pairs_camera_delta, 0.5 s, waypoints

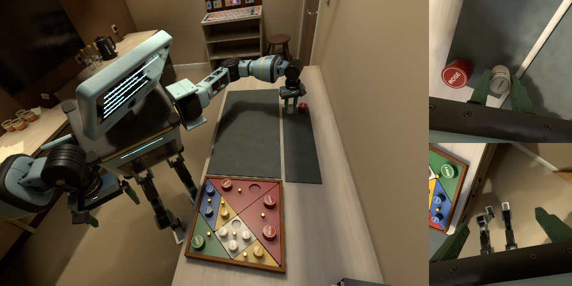R -277 191 583, 17 69 70, -86 45 -23, 110. L 397 -187 1084, 18 69 70, -98 16 9, 31. Base. Camera 767, -17 -69 -70

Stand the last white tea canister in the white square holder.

R: position x=+0 y=+0 z=+0 | L: position x=-54 y=+30 z=-84 rotation rx=+0.1 ry=+0.0 rz=+0.1 grip=-9 | base forward=+0 left=+0 turn_left=+0.0
